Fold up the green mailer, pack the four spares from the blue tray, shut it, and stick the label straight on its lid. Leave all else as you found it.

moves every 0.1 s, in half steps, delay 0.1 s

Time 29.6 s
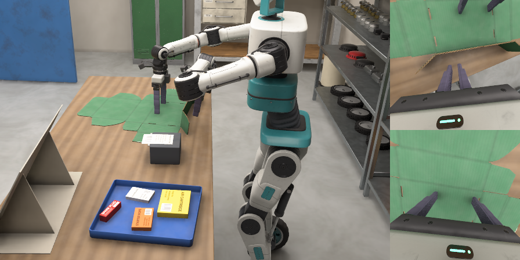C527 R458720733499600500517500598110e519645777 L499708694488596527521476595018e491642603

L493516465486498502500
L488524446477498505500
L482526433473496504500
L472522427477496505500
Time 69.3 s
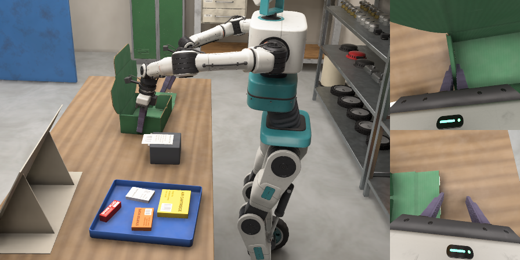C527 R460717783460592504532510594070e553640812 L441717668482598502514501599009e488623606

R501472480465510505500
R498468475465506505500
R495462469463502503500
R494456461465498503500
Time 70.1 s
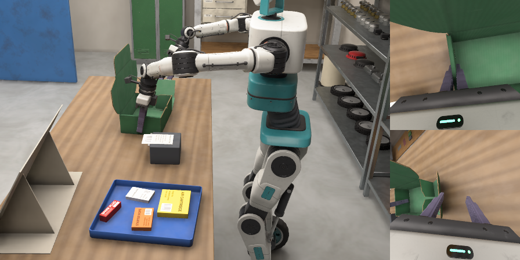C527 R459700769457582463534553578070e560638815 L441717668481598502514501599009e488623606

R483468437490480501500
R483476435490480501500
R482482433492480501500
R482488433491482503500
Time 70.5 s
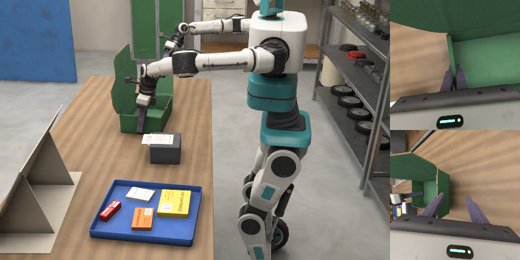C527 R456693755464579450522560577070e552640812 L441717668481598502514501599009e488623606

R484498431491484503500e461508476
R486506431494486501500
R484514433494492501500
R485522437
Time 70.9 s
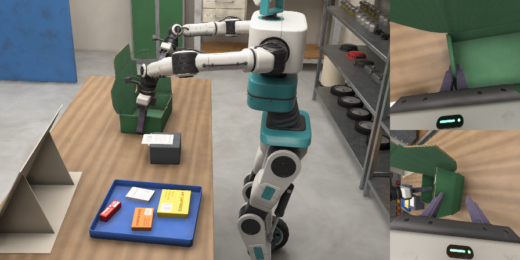C527 R453691740470575441511564576070e543642806 L441717668481598502514501599009e488623606

R484530445504500501500
R481536453514500498500
R485536467527502496500
R493530481535502495500
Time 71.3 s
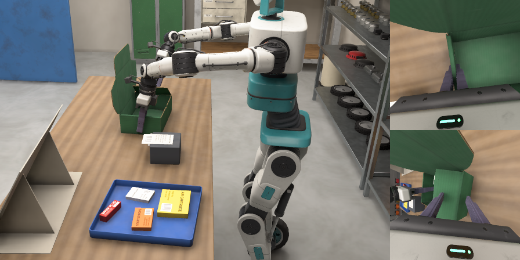C527 R450697728471577443510562578070e536644800 L441717668481598502514501599009e488623606

R496524489537500495500
R497522493537500495500
R498522498537500495500
R500524500537500493500
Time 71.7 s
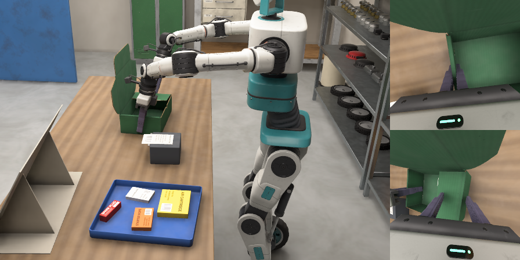C527 R449703724474590465512539591070e527639792 L441717668481598502514500599009e488623606

R500526502536500491500
R501528506536500491500
R504532515534500491500
R507532519532500491500
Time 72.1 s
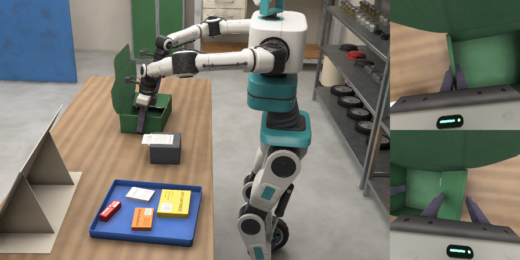C527 R449708725479597491514512598070e518635781 L441717668481598502514500599009e488623606

R505528521525500494500
R503518519519500497500
R500510514
R499504506504500499500
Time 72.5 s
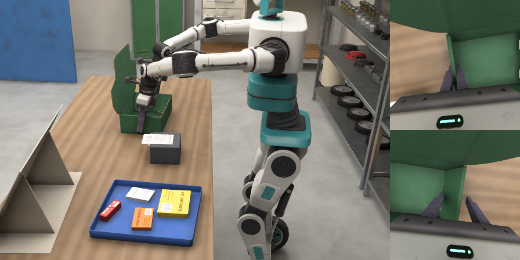C527 R450713729484598509514493599070e514635774 L441717668481598502514500599009e488623606

hold
R500502500
R500502502500500500460
R497504504504498501460
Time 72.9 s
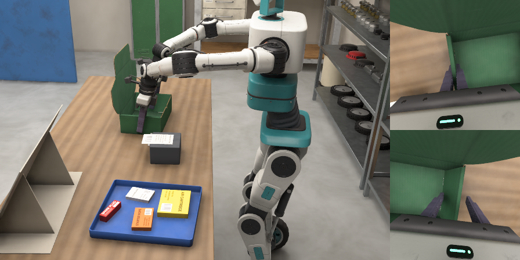C527 R450713729484598511514491599070e514635773 L441717668481598502514500599009e488623606

R495504505508498499460
R495504507510498498500
R499504510508500499460
R500504512506500499474
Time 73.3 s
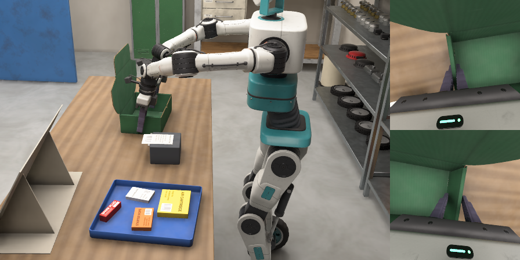C527 R449714729485598515513487598034e513634771 L441717669481598503514500599009e488623606

hold
hold
hold
R500508500508500499500
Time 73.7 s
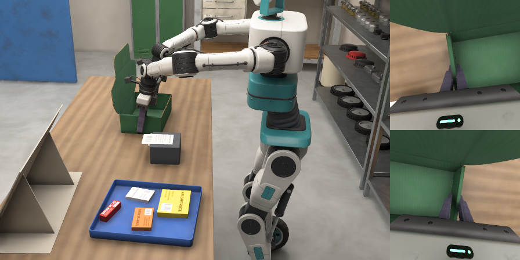C527 R450713731485598514513488598014e514634772 L441717669482598502514500599009e488623607

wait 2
R500508498506500499500
R500510498494500501500
R500510498483500504500
R500516500486500502500
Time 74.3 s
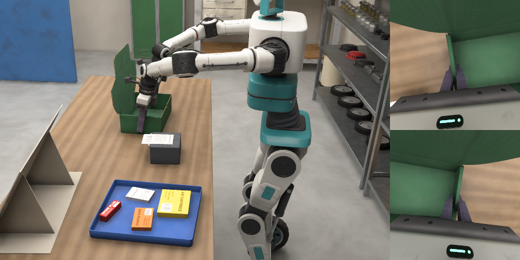C527 R449713731484598510513492599012e515635774 L441717669482598503514500599009e488623606

R500522502494500501500
R499528504
R501530504500500498500
R502526502
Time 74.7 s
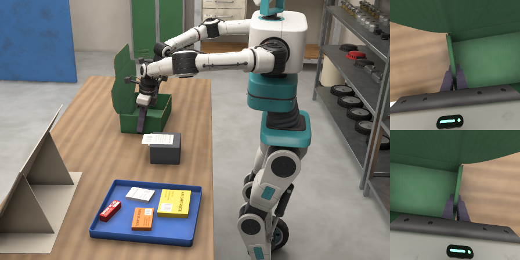C527 R449715731482598502513500599009e517636778 L441717669482598503514500599009e488623607

hold
hold
hold
R498502500500500500500 L498502500500500500500
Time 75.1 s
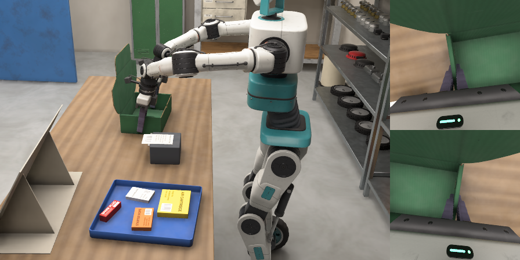C527 R449717731482598502513500599009e517637778 L441717669482598502514500599009e488623606

hold
hold
hold
R500500500 L500500500
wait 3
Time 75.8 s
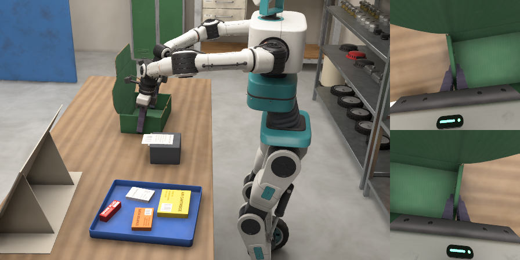C527 R449717731482598502513500599009e517637778 L441717669482598502513500599009e488623606

R500500500500500500531 L500500500500500500540
L500500500500500500540
L500500500500500500540
L500500500500500500540
L500500500500500500540
L500500500500500500540
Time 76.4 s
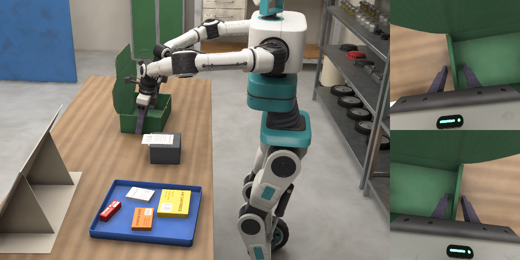C527 R449717731482598502513500599040e517637778 L441717669482598502513500599049e488623606

L500500500500500500540
L500500500500500500540
L500500500500500500540
L500500500500500500540
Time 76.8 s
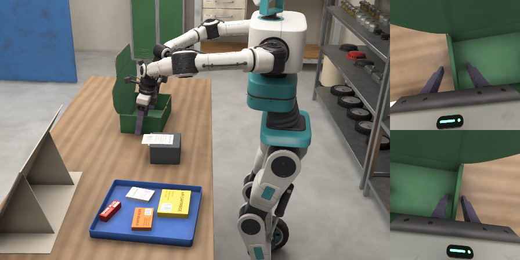C527 R449717731482598502513500599040e517637778 L441717669482598502513500599083e488623606

L500500500500500500526
hold
hold
hold
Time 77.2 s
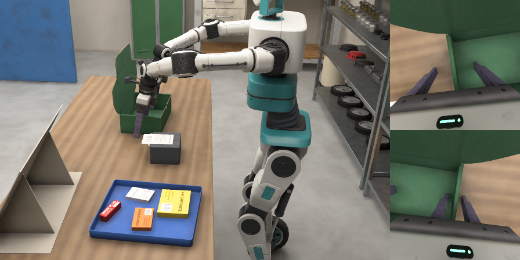C527 R449717731482598502513500599040e517637778 L441717669482598502513500599115e488623606

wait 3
R500492500 L502492500500502498500
R502478502 L502478498
R503454505 L502452498
R502430502 L502426500
R499416506498506500500 L506414485500494498500
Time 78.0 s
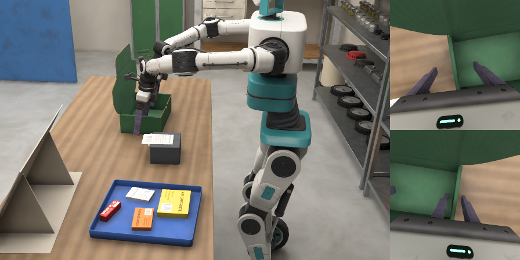C527 R449711731482598502513500599040e517635779 L441712668482598503514500599115e489620605

R496414514498516500500 L512418461500486498500
R493422521496524499500 L517442438501474496500
R490436527494528501500 L524474421501466494500
R487450530491530503500 L527494413501464494500
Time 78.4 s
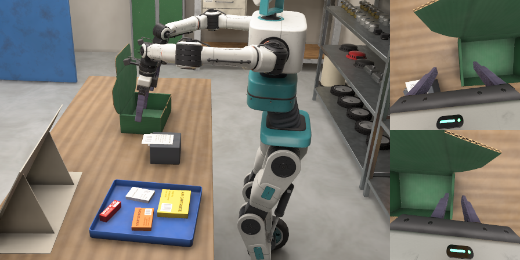C527 R449693734482598502523502597040e517626782 L444695661483599502503499600115e492612596

R488458528492532501500 L530500409501462496500e539494431
R490462529492534501500 L530500405501462496500e542494433
R490466527491534503500 L531500401501462496500
R490468527491534503500 L533502398501462496500
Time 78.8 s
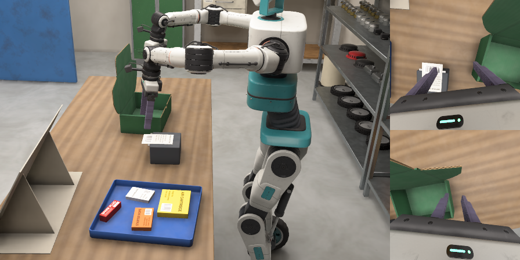C527 R446683740481598500546509588040e519622785 L450694641486599498475498597115e501611581

R490470525492532501500 L534502396501464496500
R491472523492532501500 L532504394501466496500
R491474521492534501500 L532504394498466498500
R491476517490534501500 L534504394498468498500
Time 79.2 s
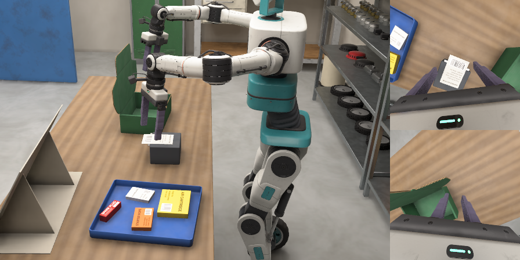C527 R444676746480598498566515573040e521620787 L457694618489599496449497586115e514614565

R491476517490532501500 L534504394498470498500
R491476517492532501500 L534508394498468498500
R491478517492532501500 L534510394498466498500
R491478517492534501500 L534510394498464498500
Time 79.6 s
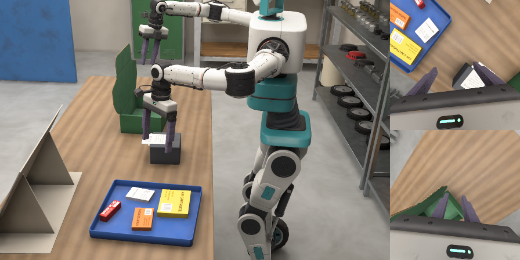C527 R442671750479598497583520553040e521618787 L465695594491599494429498571115e531619554

R491476517490534502500 L533512398498464498500
R489476517490532502500 L531514401496462499500
R487478518490532501500 L530514405496462499500
R487478518490532499500 L530514407496462499500
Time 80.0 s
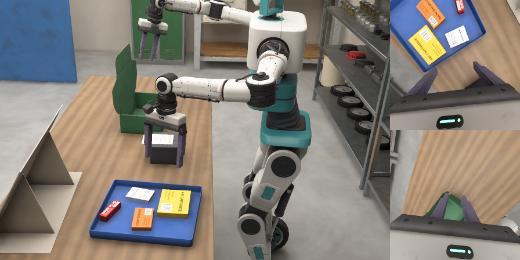C527 R440666753476597495593524528040e522617788 L472698572495599491413500548115e545624549

R487476516490532499500 L529516411496462499500e539516496
R487478516492530501500 L527522417496464501500e535518497
R487480516492528501500 L524528421496466501500e527516498
R490482515492524501500 L521536438498472502500
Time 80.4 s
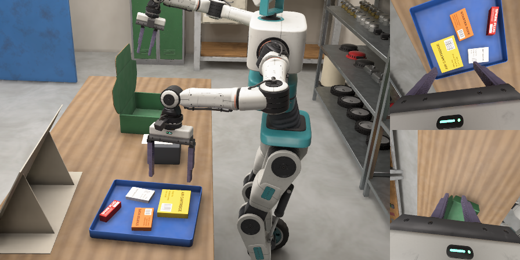C527 R437661757476597493597525503040e522615787 L478702552498599488402500522115e554628548

R493488509494518499500 L514546464498484500500
R495492507498512500500 L506538485498492500500
L499516496
hold
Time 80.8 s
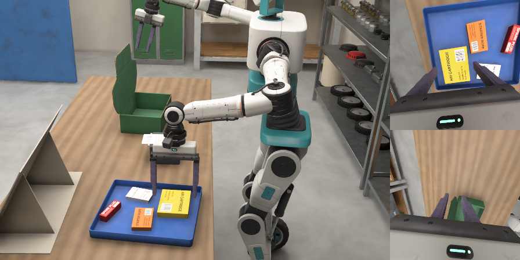C527 R436658759475597493596524488040e521613787 L482710543499599486400500507115e556628548

L500498500
hold
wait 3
L502498500
hold
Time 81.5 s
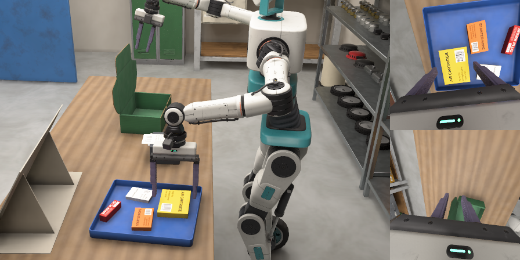C527 R435658760475596493596524488040e521613787 L482711543499599486400500507115e556628548

L500500500
hold
L500504502
L500514502
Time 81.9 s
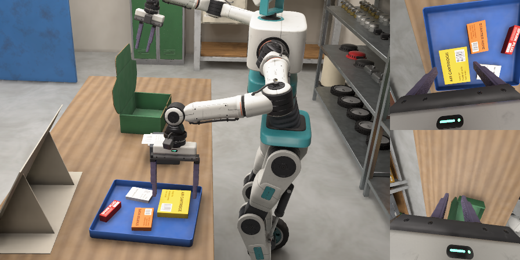C527 R435658760475596493596524488040e521613787 L482710543499599486400500507115e556629548

L499526504
L500532502
L502530500
L500522500
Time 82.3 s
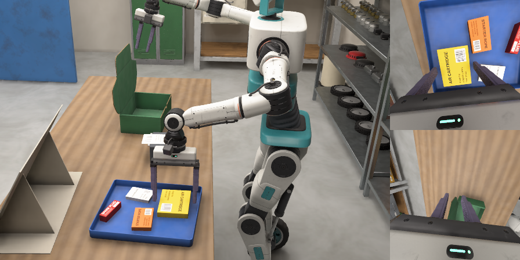C527 R435658760475596493596524488040e521613787 L482716543499599486400500507115e554628548

L500514500
L500508500
hold
hold
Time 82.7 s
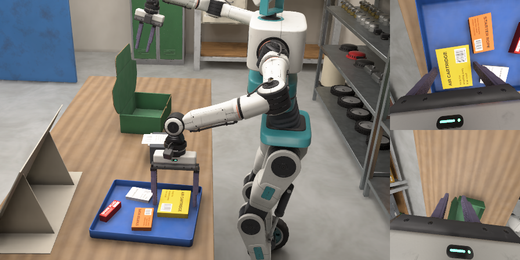C527 R435658760475596493596524488040e521613787 L482719543499599486400500507115e553628548

L500500500500500500473
hold
hold
hold
hold
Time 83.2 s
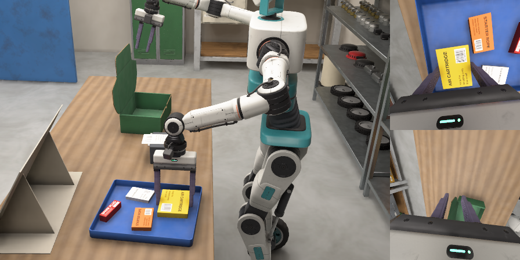C527 R435658760475596493596524488040e521613787 L482719543499599486400500507093e553628548

hold
L500498500500500500493
L500492500500500500504
L500480500
L499462506500502500500
L496442514500504500500
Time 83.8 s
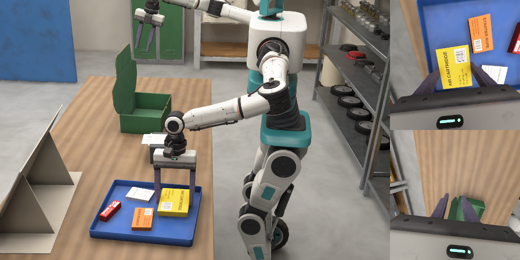C527 R435658760475596493596524488040e521613787 L482717543499599486400500507093e554628548

L490438537500514498500
L482446568502524498500
L475458589502530498500
L473468597503534496500
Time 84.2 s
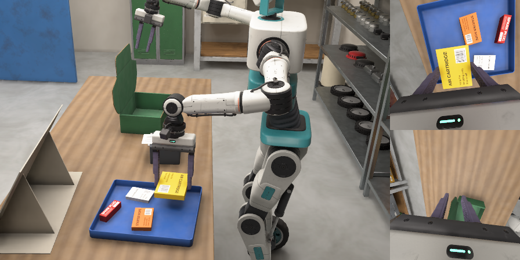C527 R436658760475596493596524488040e521613787 L480705552498599487402500517093e554627548

L473474601503534496500
L473476603504534499500
L475478603504532501500
L475480603502530500500
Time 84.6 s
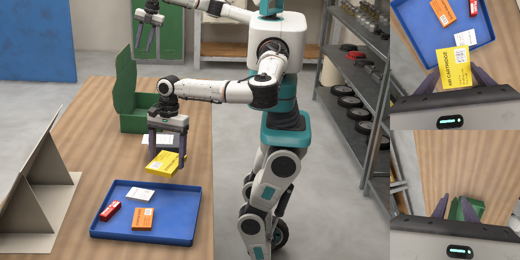C527 R435658760475596493596524488040e521613787 L474698574497599489409501542093e544624550

L476484604502530498500
L476486604504530499500e435476529
L478488604504528501500e434474535
L478490606502526502500e431472542
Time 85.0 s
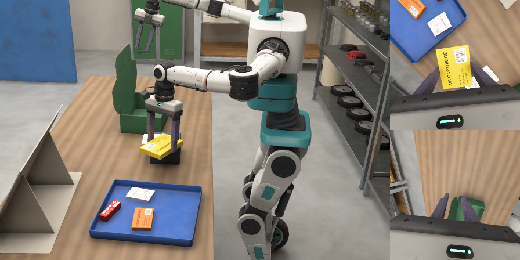C527 R435658760475596493596524488040e521613787 L468695597495600491421501562093e530619555

L480492606502526500500e430480548
L480492606502526500500e431482554
L480496604502526500500
L480496604502526502500
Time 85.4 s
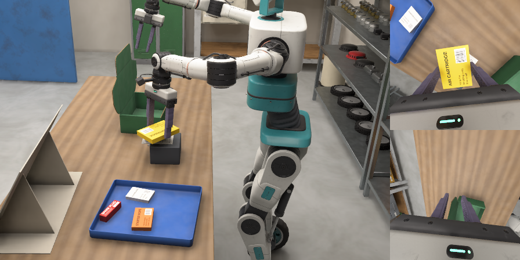C527 R435658760475596493596524488040e521613787 L464693620493600493435501576093e514614566

L480496606502526502500
L480496606502526502500
L480498604502526500500
L480498606502528502500e453492584
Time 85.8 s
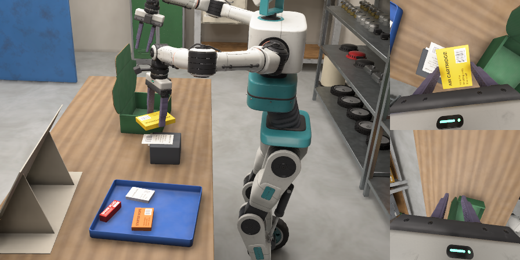C527 R435658760475596493596524488040e521613787 L459692643491600495452500588093e500612581

L480498606502528502500e459492587
L480498606502528502500
L480500604502528502500
L480500604499530504500
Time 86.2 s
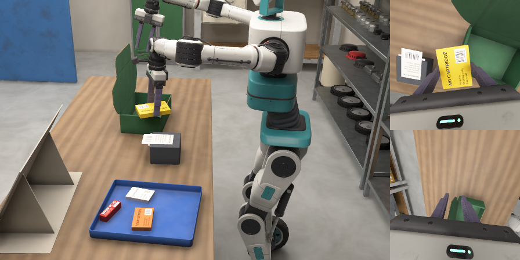C527 R435658760475596493596524488040e521613787 L455692667490599497472500596093e491611600

L480498606499530504500
L480498606501528504500
L481502602501528504500
L481502598501528504500
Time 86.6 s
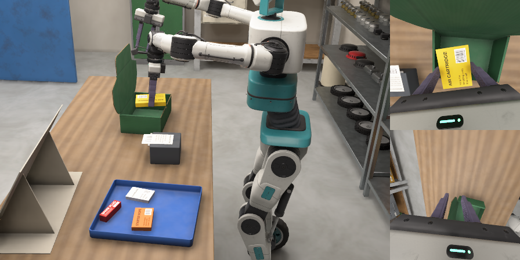C527 R435658760475596493596524488040e521613787 L451692690488599499494500600093e487613622

L484508582499524504500
L487516559499516504500
L491516531502508502500
L497508510
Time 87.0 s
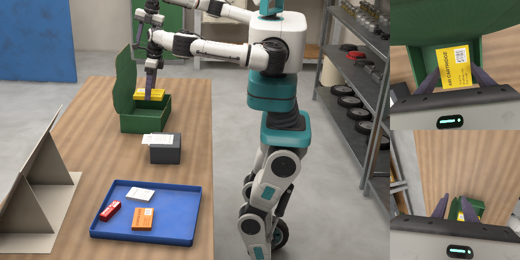C527 R435658760475596493596524488040e521613787 L448694709487599501511501599093e488617640

hold
hold
L498502500
L496522499
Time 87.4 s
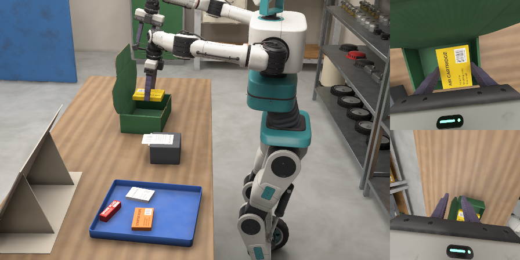C527 R435658760475596493596524488040e521613787 L447695710486599502512500599093e488618641

L496544501
L496562501
L494572501
L496572499
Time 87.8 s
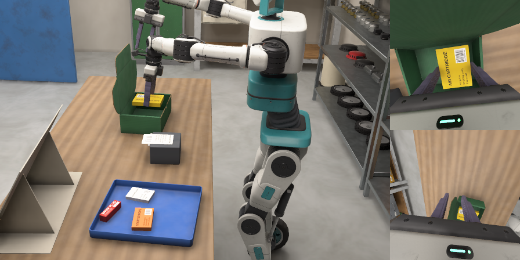C527 R435658760475596493596524488040e521613787 L447703710487599502512500599093e488623642

L498564500
L500548500
L500530500
L500514500
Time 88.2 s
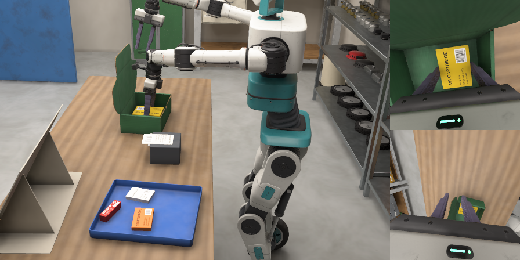C527 R435658760475596493596524488040e521613787 L446717710487599502512500599093e489631645

hold
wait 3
L500500500500500500514
hold
hold
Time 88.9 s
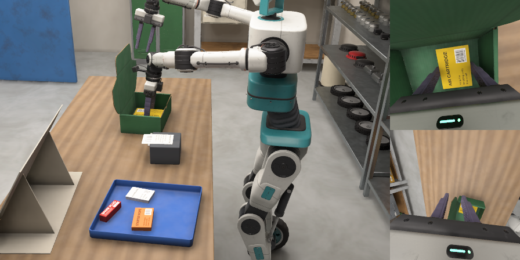C527 R435658760475596493596524488040e521613787 L446719710486599502512500599093e489632645

hold
hold
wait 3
L500492500
L500474500
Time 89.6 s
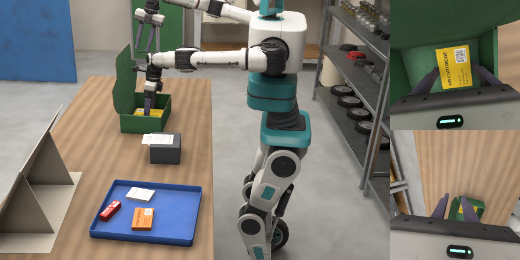C527 R435658760475596493596524488040e521613787 L446719710486599502512500599107e489632645

L500452500
L500430500
L501416492500498500500
L501410478500494500500
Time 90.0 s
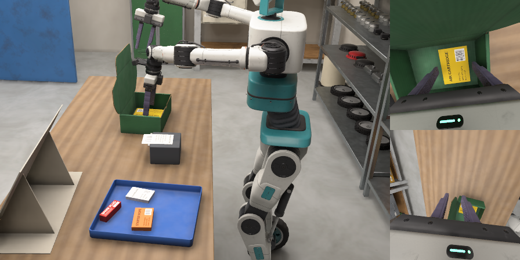C527 R435658760475596493596524488040e521613787 L446709710486599502512500599107e488626643

L501426452500486498500e493446452
L504460422501478496500
L505486400501472496500
L506496394499470496500
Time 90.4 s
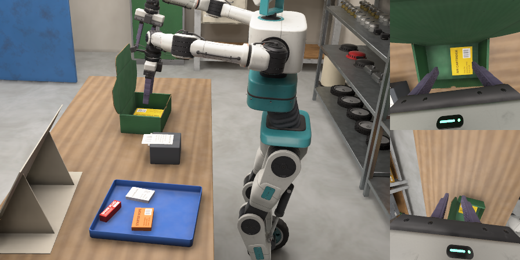C527 R436658760475596493596524488040e521613787 L447694700486599501502499600107e487616631

L506500394499470496500
L506502394498470498500
L504500391500470498500
L504500393500472498500
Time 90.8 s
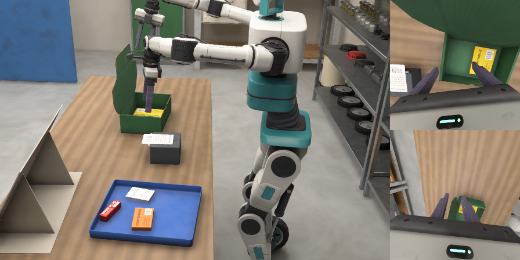C527 R435658760475596493596524488040e521613787 L448694676488599498479499598107e488613611

L506502394498474498500
L506502394498474498500
L506500394498474498500
L505500396498474498500e539498431
